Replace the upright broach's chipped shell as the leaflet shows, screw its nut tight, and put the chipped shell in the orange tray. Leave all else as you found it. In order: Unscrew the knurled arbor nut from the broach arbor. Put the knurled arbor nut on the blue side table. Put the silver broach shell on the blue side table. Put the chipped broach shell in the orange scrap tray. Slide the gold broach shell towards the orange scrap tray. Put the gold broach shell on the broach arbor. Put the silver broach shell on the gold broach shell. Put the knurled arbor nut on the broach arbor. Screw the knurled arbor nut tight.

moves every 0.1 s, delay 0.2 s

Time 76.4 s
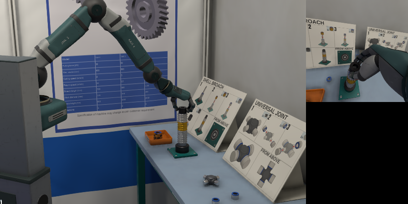C515 R534629712511587548598499479037t513520624i521573626m504573625e445519669

R500492501493494501500
R501488501492493502500
R501486502492492501500m500501500
R500485502492491501500
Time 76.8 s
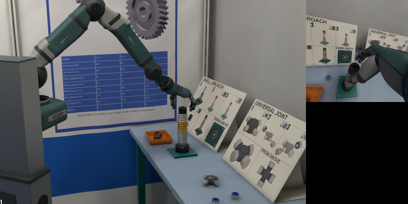C515 R534627712507590542599499485060t515508624i521584626m504584626e444518669

R500485501492491501500
R496485500492491500500
R491484498491490500500
R483482495490488499500
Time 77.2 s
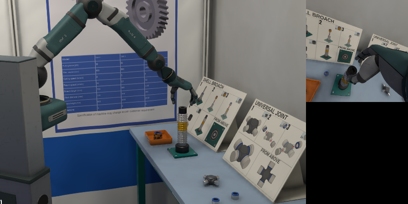C515 R533621712501595531600499498060t515509624i521584626m504584626e442515668

R477481492489486498500
R473480490489485498500
R473480491489485498500
R475482492490486498500
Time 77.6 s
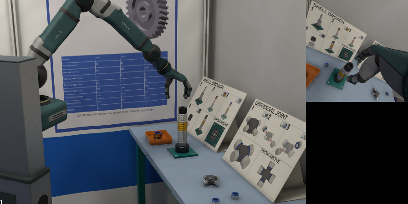C515 R525613708499599516598498517060t515509624i521584626m504584626e435509666

R479485493491488499500
R484489494493491500500
R490493496495494500500
R495496498
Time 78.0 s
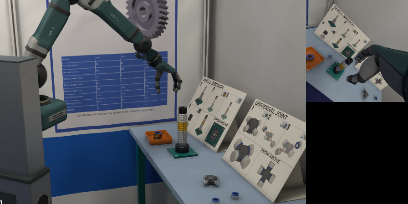C515 R515606704500600501593499537060t515509624i521584626m504584626e424502662

R498499500499499500500
hold
hold
hold
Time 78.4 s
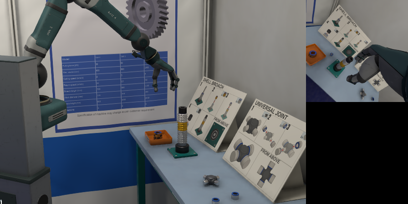C515 R513604703501600498591500541060t515509624i521584626m504584626e421500661

hold
hold
hold
hold
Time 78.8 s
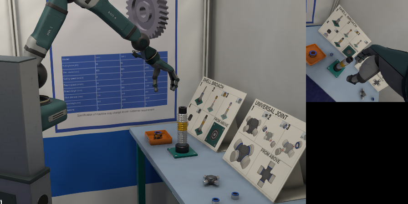C515 R513604703500600498591500541060t515509624i521584626m504584626e421500661

hold
hold
hold
hold
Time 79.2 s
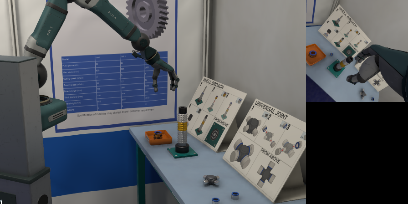C515 R513604703500600498591500541060t515509624i521584626m504584626e421500661

done
